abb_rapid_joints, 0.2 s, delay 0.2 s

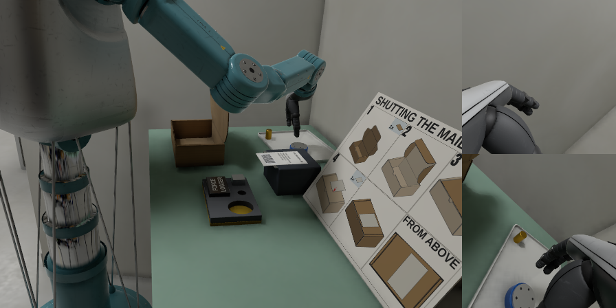R joints 18 47 -8 81 67 -63 -43, 484 -430 94, 4 -8 -100, 81 58 -1, 78, tips 15 1 125, 21 93 126, 4 94 125. L joints -26 10 12 113 126 -43 -18, 350 192 228, 31 -93 18, -94 -34 -11, 96, tips 15 12 123, 21 -106 124, 4 -106 125. Torso joints 435. Base. Camera -529 -870 476, 77 50 -40, 56 -83 4
T_ROB_R: MoveAbsJ [18.4,47.0,-7.8,80.9,67.0,-62.6,-43.2], vmax, fine, tool0;
T_ROB_R: g_MoveTo 77.6;
T_ROB_R: Set_thumb [15.0,1.1,125.3];
T_ROB_R: Set_index [21.2,93.1,125.8];
T_ROB_R: Set_middle [4.2,94.3,125.3];
T_ROB_L: MoveAbsJ [-25.7,9.6,11.8,113.0,126.2,-43.4,-17.8], vmax, fine, tool0;
T_ROB_L: g_MoveTo 96.0;
T_ROB_L: Set_thumb [15.1,11.9,123.1];
T_ROB_L: Set_index [21.2,-105.6,124.2];
T_ROB_L: Set_middle [4.1,-106.2,125.3];
Set_torso [434.6];
Set_base [0.0,0.0,0.0];

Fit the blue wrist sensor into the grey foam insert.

T_ROB_R: MoveAbsJ [25.1,43.3,-10.9,71.3,65.1,-60.7,-48.2], vmax, fine, tool0;
T_ROB_R: g_MoveTo 81.8;
T_ROB_R: Set_thumb [15.0,-2.0,124.1];
T_ROB_R: Set_index [21.1,95.2,125.7];
T_ROB_R: Set_middle [4.2,94.7,125.3];
T_ROB_L: MoveAbsJ [-25.7,9.6,11.8,113.0,126.2,-43.5,-17.8], vmax, fine, tool0;
